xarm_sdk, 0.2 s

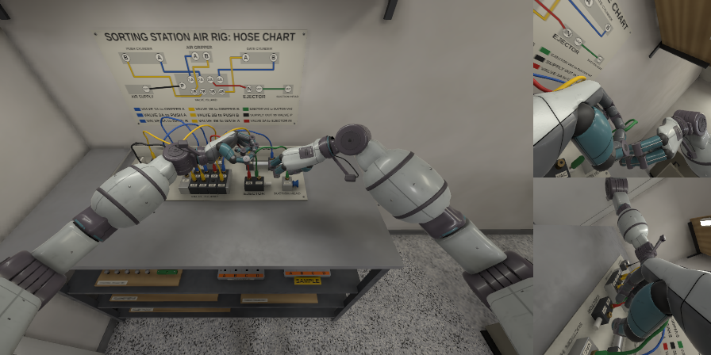R 649 -64 164, 45 27 -85, -19 96 20, 30, tips 22 33 153, 33 83 155, 9 83 155. L 669 33 225, -33 -92 -20, -91 37 -21, 0, tips 24 -47 134, 28 -65 136, 9 -56 78. Base. Head 0 45. Camera 117 0 665, 71 0 -71, 0 -100 0
right.set_servo_cartesian([648.6, -63.7, 164.0, 166.7, 29.1, -175.5])
right.set_gripper_position(212)
right.move_thumb(21.5, 32.9, 153.0)
right.move_index(33.4, 82.9, 154.6)
right.move_middle(8.8, 83.0, 154.8)
left.set_servo_cartesian([668.5, 33.1, 224.9, -134.4, -73.3, -156.6])
left.set_gripper_position(0)
left.move_thumb(23.7, -47.2, 133.7)
left.move_index(27.8, -64.9, 135.9)
left.move_middle(8.9, -56.1, 78.1)
base.move(0.0, 0.0, 0.0)
head.move(-0.1, 45.0)

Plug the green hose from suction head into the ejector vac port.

right.set_servo_cartesian([638.7, -60.5, 173.7, 171.2, 34.6, -167.1])
right.move_thumb(21.4, 32.8, 152.7)
right.move_index(33.8, 83.1, 154.6)
right.move_middle(8.8, 82.9, 154.8)
left.set_servo_cartesian([655.5, 33.1, 223.9, -134.2, -73.4, -156.8])
left.move_thumb(27.4, -69.5, 119.3)
left.move_index(33.1, -43.3, 120.5)
left.move_middle(8.9, -55.5, 78.5)
base.move(0.1, -0.1, 0.0)
